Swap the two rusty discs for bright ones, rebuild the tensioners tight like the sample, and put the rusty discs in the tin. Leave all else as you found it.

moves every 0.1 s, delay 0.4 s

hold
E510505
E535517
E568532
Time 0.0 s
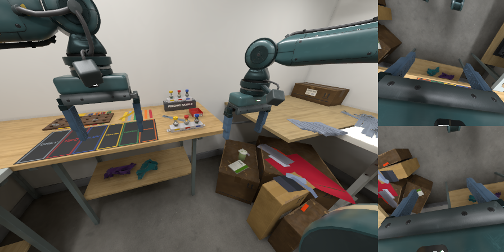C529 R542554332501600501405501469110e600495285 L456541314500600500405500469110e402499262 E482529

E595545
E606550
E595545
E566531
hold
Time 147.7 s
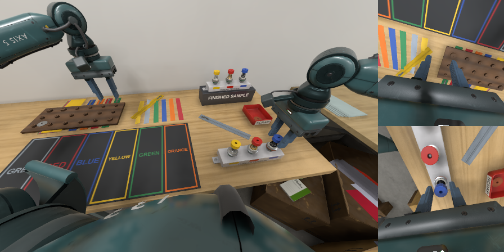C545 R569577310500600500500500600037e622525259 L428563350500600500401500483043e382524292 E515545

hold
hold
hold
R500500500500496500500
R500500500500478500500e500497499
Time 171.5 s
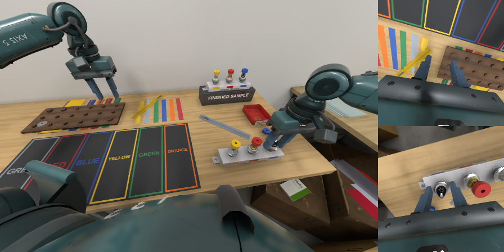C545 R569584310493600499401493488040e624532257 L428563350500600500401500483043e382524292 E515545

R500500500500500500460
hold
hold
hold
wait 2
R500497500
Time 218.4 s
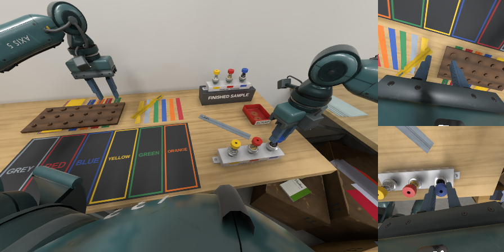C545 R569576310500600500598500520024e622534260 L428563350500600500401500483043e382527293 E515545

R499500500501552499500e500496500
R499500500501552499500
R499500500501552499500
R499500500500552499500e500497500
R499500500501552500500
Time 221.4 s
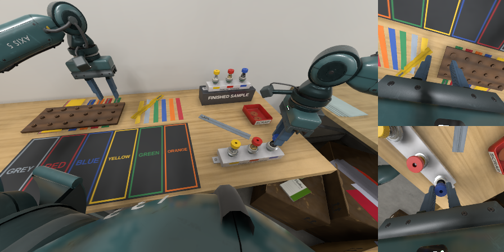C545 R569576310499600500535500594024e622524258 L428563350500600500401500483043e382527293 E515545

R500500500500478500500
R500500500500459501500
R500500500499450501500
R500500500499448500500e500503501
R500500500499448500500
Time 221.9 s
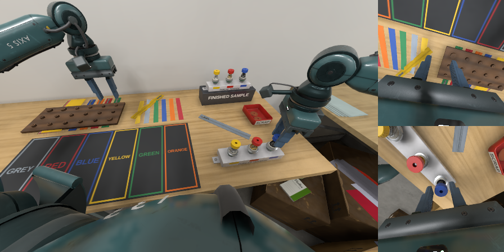C545 R569576310500600500533500594037e621524259 L428563350500600500401500483043e382527293 E515545

R500500500499448500500
R500500500499447500500e500503501
R500500500500447501500
R500500500499448501500
R501500500499448500500e500500500
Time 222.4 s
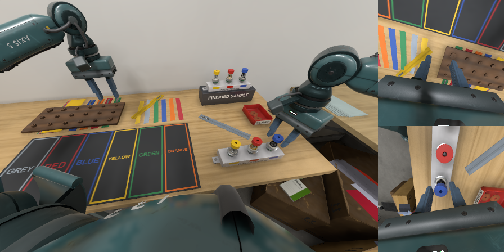C545 R569576310500600500448500586037e622526259 L428563350500600500401500483043e382527293 E515545

R500500501500448500500
R500499500500448500500
R500500500499448500500
R500500500499448500500
R500501500499448500500e500502501
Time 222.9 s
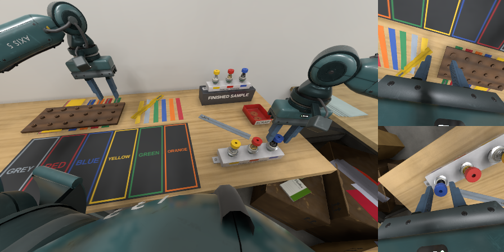C545 R569576310500600500400500504037e622528259 L428563350500600500401500483043e382527293 E515545

R500500500499448500500
R500500500499448500500
R500500500499448501500
R500500500500448501500e500500499
R500500500500448500500
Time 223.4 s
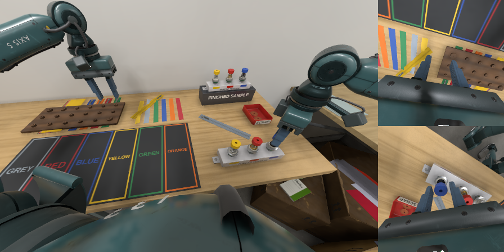C545 R569576310500600500433500426037e622530260 L428563350500600500401500483043e382527293 E515545

R500500500500447500500
R500500500499447500500
R500500500499448500500
R500500501499448500500e500499500
R500500501499448501500
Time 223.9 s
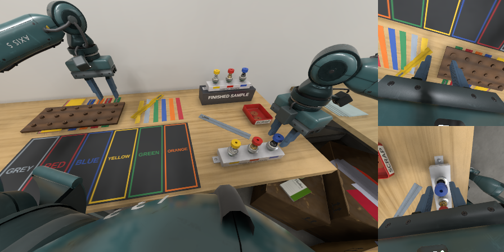C545 R569576310500600500534500406037e622530260 L428563350500600500401500483043e382527293 E515545

R500500500499448501500
R500500499500448500500
R500500500500452500500
R500500500500470500500
R500500500500489500500
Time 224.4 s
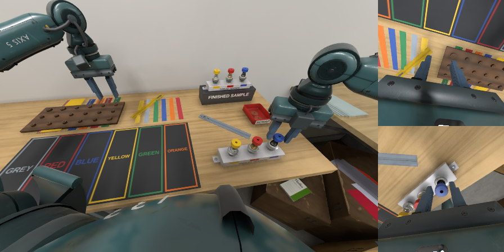C545 R569575311500600500597500477037e622531260 L428562350500600500401500483043e382527293 E515545

hold
R500500500500500500463
hold
hold
hold
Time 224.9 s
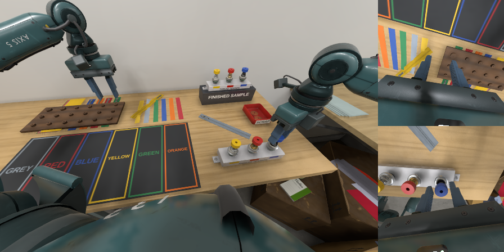C545 R569575310501600501591499541037e622533260 L428562350500600500401500483043e382527293 E515545

R500500500
hold
R500500500500504500500
R500500500500522500500e500496500
R500500500500541500500
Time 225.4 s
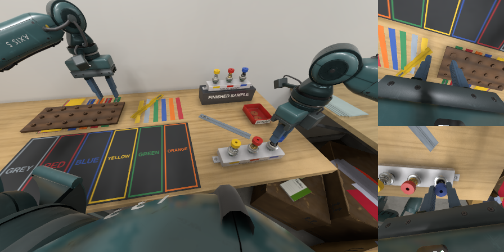C545 R569575310501600501591499541024e622533260 L428562350500600500401500483043e382527293 E515545

R500500500501550500500
R500500500501552500500e500496499
R500500500501552500500
R499500500501552499500
R499500500501552499500
R499500500501552499500e500497500
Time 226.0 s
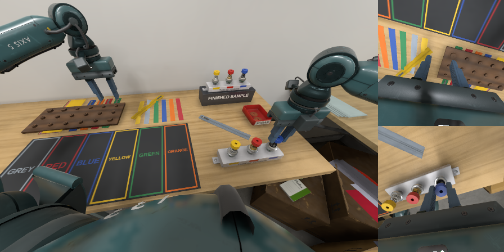C545 R569577310500600500600500491024e622534260 L428564350500600500401500483043e382527293 E515545

R499500500501552499500
R499500500501552499500e500494499
R499500500501552500500
R499500500501553500500
R499500501501553500500
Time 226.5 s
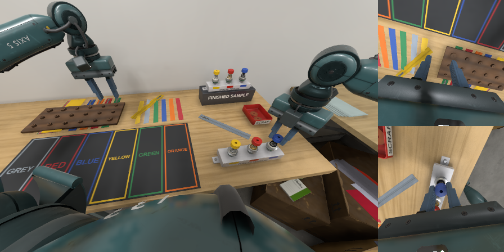C545 R569576310500600500548500412024e622532260 L428563350500600500401500483043e382527293 E515545

R499500501501552499500e500497500
R499500501501552499500
R499500501501552499500e500494499
R499500501502552499500
R499500501502552499500
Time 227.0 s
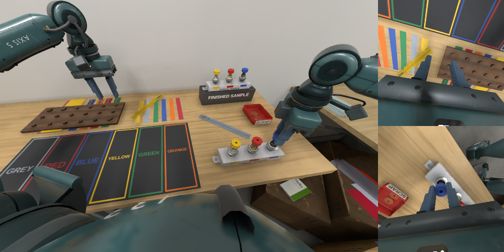C545 R569576310500600499453499412024e622530260 L428563350500600500401500483043e382527293 E515545

R499500501502552499500
R499500501501552499500e500494499
R500500501501552499500
R500500501501552499500
R500500501501552499500
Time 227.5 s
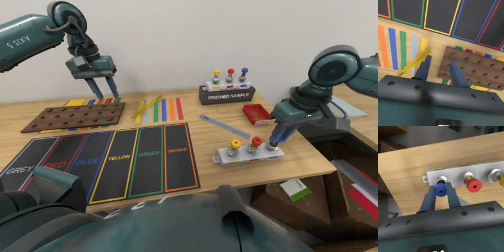C545 R569576310499600499401499489024e622528259 L428563350500600500401500483043e382527293 E515545

R500500501501553499500
R500500501501553498500e499493500
R500500501501552498500
R500500500501552499500
R500500500501549499500
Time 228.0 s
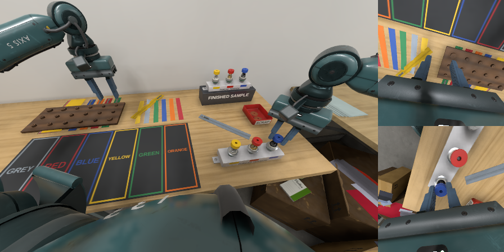C545 R569576310499600499428500570024e622527259 L428563350500600500401500483043e382527293 E515545

R500500500501530499500
R500500500501511499500
hold
hold
R500500500500499500513
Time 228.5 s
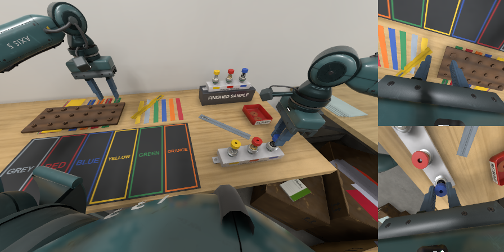C545 R569577310499600500526500596024e622525259 L428563350500600500401500483043e382527293 E515545

hold
hold
hold
R500500500501497500500
R500500500500479500500e500498499
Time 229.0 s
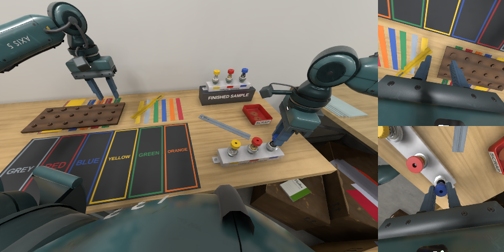C545 R569577310500600500535500594028e622525259 L428563350500600500401500483043e382527293 E515545

R500500500499459500500
R500500500499449500500
R500501500499448500500
R500500500499448500500e501502500
R500500501499448501500
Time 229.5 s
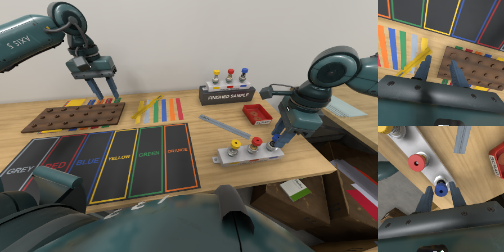C545 R569576310500600500522500597037e622524258 L428563350500600500401500483043e382527293 E515545

R500500500500448501500
R501500500500448500500
R500500500499448500500e500502501
R500500500499448500500
R500500500499447500500
